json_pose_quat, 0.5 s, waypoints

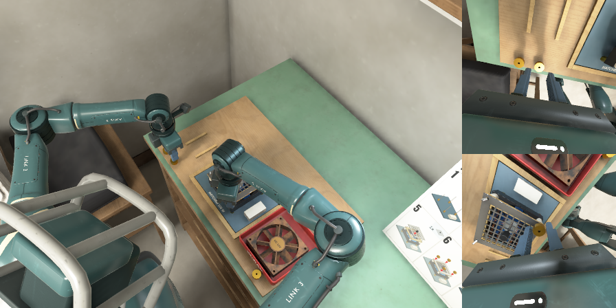R 426 -12 911, 0 0 -100, -94 -33 0, 29. L 482 234 875, 1 0 -100, -42 -91 0, 32. Base. Camera 39 -272 1854, 45 30 -84, 51 -86 -3
{"right": {"position": [0.426, -0.012, 0.911], "rotation": [0.001, 0.816, -0.578, -0.001], "gripper": 0.029}, "left": {"position": [0.482, 0.234, 0.875], "rotation": [0.001, 0.976, -0.216, 0.004], "gripper": 0.032}, "base": [0.000, 0.000, 0.000]}

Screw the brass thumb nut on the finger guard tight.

{"right": {"position": [0.427, -0.012, 0.911], "rotation": [0.001, 0.999, -0.050, -0.001]}}
